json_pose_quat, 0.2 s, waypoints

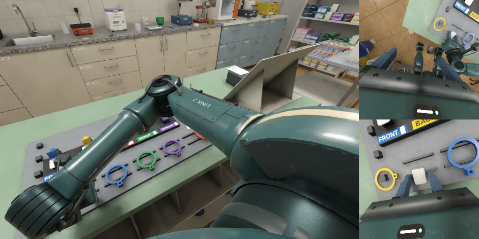R 409 13 27, 51 -8 -86, -23 -97 -5, 44. L 362 206 285, 0 0 -100, 0 -100 0, 110. Base. Head -43 40. Camera 91 -58 464, 56 -52 -64, -68 -73 0
{"right": {"position": [0.409, 0.013, 0.027], "rotation": [0.007, 0.956, -0.120, 0.267], "gripper": 0.044}, "left": {"position": [0.362, 0.206, 0.285], "rotation": [0.000, 1.000, 0.001, 0.000], "gripper": 0.110}, "base": [0.000, 0.000, 0.000], "head": [-0.752, 0.699]}

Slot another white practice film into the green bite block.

{"right": {"position": [0.409, 0.012, 0.027], "rotation": [0.005, 0.956, -0.120, 0.268]}, "head": [-0.749, 0.698]}
